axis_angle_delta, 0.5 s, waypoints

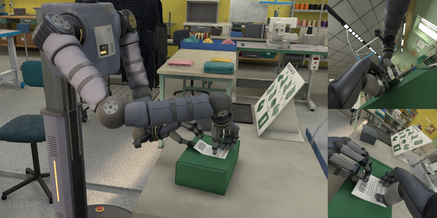R 586 -69 96, -7 1 -100, 14 99 0, 30, tips 16 24 125, 21 70 125, 4 68 125, -13 70 122, -27 72 109. L 512 -70 114, 93 0 -37, -37 0 -93, 21, tips 15 -26 125, 21 -62 126, 4 -62 125, -13 -63 122, -28 -64 110. Base. Camera 769 -1063 591, -34 88 -34, 93 37 2

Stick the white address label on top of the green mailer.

right position: 0.0 -0.1 -1.7; rotation: 0.21 0.98 0.00 0.7; gripper: 3.0; thumb: -0.4 0.3 -0.1; index: 0.0 -0.1 0.0; middle: -0.1 0.7 0.3; ring: 0.0 0.0 0.0; little: -0.1 0.1 0.0
left position: -1.1 0.0 -0.5; rotation: -0.04 0.99 -0.12 0.2; gripper: 1.5; thumb: 0.0 -0.6 -0.1; index: 0.0 0.0 0.1; middle: 0.0 0.1 0.0; ring: 0.0 0.0 0.0; little: 0.0 0.0 0.0
base: 0.0 0.0 0.0
